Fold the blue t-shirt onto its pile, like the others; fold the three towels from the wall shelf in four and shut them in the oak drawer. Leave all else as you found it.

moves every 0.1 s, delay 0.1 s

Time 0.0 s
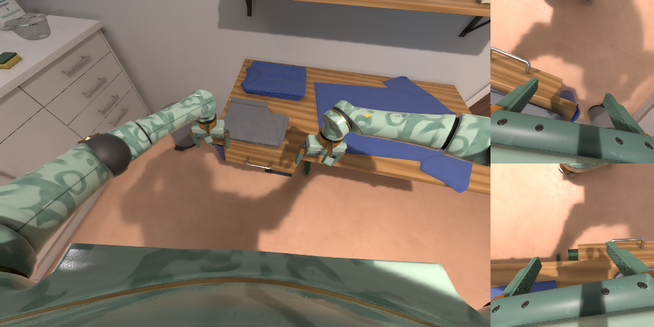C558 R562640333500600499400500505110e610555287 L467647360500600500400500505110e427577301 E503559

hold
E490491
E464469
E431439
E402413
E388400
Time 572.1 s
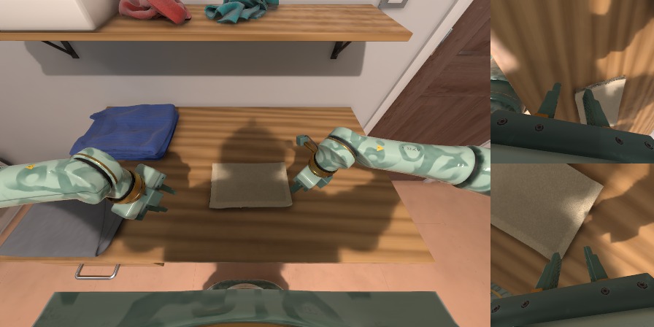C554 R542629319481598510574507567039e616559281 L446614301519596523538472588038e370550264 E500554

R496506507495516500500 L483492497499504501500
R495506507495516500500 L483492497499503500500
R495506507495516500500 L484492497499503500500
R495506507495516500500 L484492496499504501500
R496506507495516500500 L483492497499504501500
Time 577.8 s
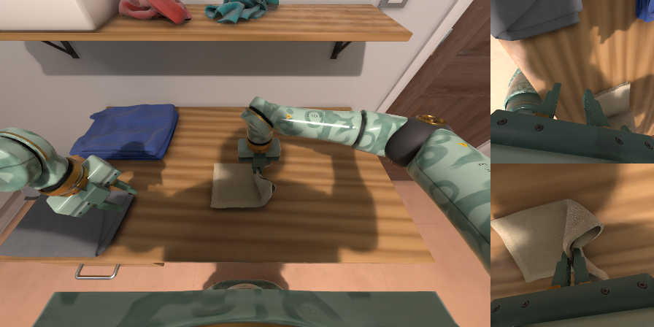C554 R509622328503600499600497501007e577559304 L426605297519597515553477582038e362540241 E500554

R478498500501500497500
R479506500501500496500
R479508499500500496500
R478508499500500496500
R478508500500500496500
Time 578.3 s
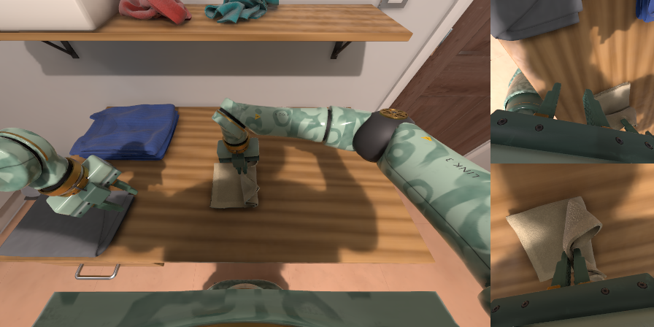C554 R497623328510600499600490501007e561558306 L426605297519597515553477582038e362540241 E500554

R478509500501500496500
R480511499501500497500
R482512499500500498500
R483512499500500498500
R482513499501500498500
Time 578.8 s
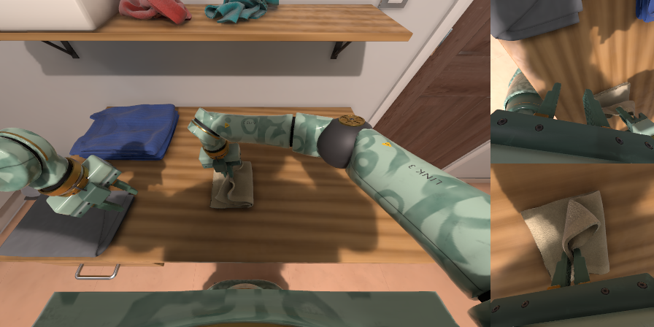C554 R486629328516599499599484501007e545559304 L426605297519597515553477582038e362540241 E500554

R482513499501500498500
R484512499500500498500
R490507500
hold
hold
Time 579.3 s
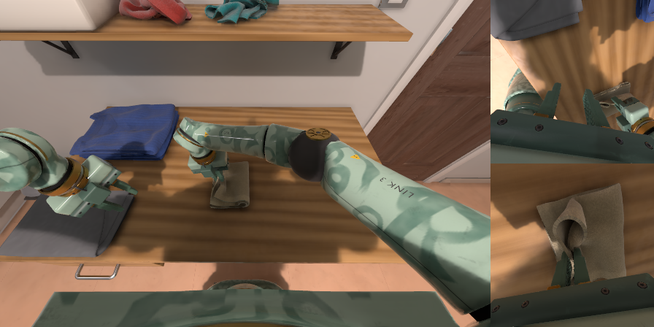C554 R479634328520598499598480501007e532562298 L426605297519597515553477582038e362540241 E500554

hold
hold
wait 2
R499503499
R496506499500500500509
R494506499500500501500
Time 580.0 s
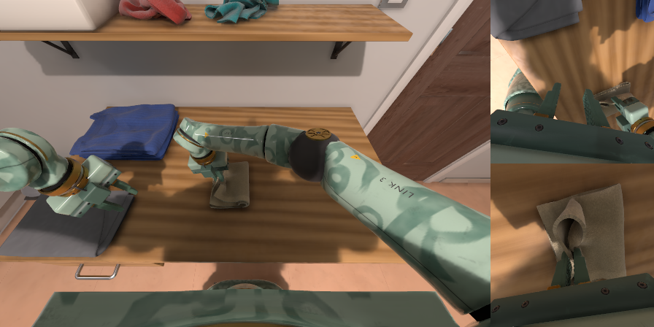C554 R478635328519598500598481501007e531562298 L426605297519597515553477582038e362540241 E500554

R493503500500500503514
R490501500500500505500
R487501499500500506503
R483501499500500507500
R482497499500500506500
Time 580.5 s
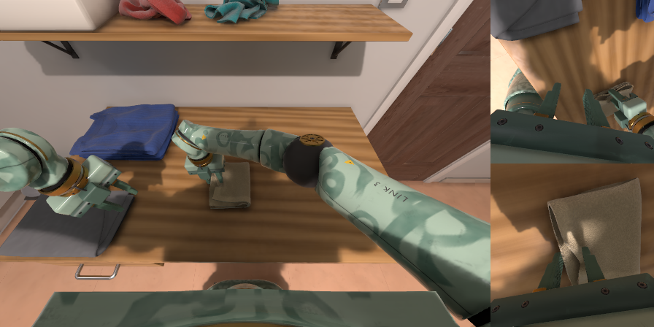C554 R473637328513599499599487501033e529564296 L426605297519597515553477582038e362540241 E500554

R487481499500500505500
R494466500501500504500
R510465499501500503500
R525471497500500503503
R532475497
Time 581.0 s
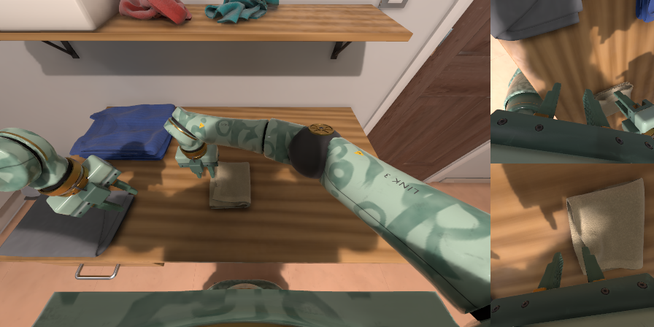C554 R469626327504600500600496501033e533560300 L426605298519597515553477582038e362540241 E500554

R533475497499500502500e543493512
R532475496499500502500
R533477496499500502503
R537484496499500502500
R541491495
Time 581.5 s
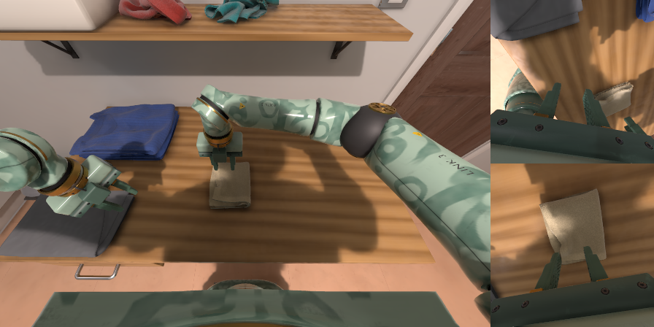C554 R486612326499600500600501501039e557555306 L426605297519597515553477582038e362540241 E500554

R543495495500500501500
R543496495500500502500
R544496494499500502500
R544495494499500502503
R543495494
